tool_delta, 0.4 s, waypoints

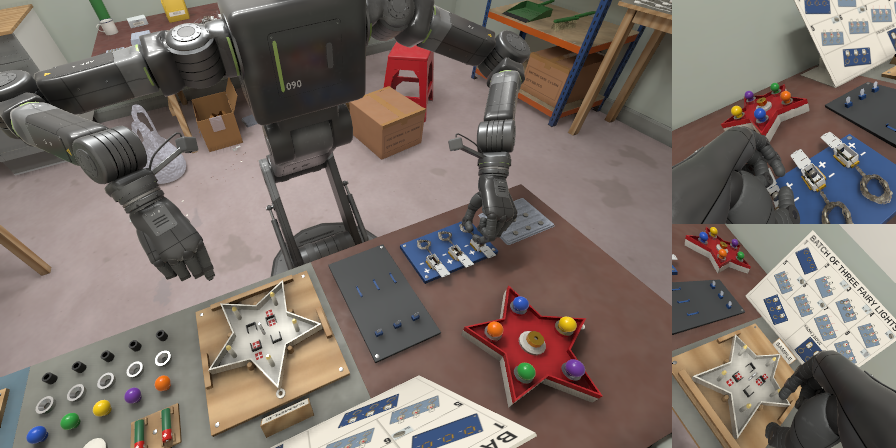R -271 468 344, 0 100 0, 67 0 -74, 17, tips 15 24 124, 15 69 125, 7 43 74, -10 40 66, -21 39 60. L 252 595 483, -33 92 -22, -20 15 97, 4, tips 18 -33 106, 18 -61 108, 6 -43 74, -10 -40 66, -21 -39 59. Base. Camera 1420, -6 74 67, 100 8 0

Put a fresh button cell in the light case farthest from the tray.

R500500500500500500500t500500500i500500500m500500500r500500500l500500500 L464524489481493548499t500500500i500500500m500500499r500500499l501500499 B500500500
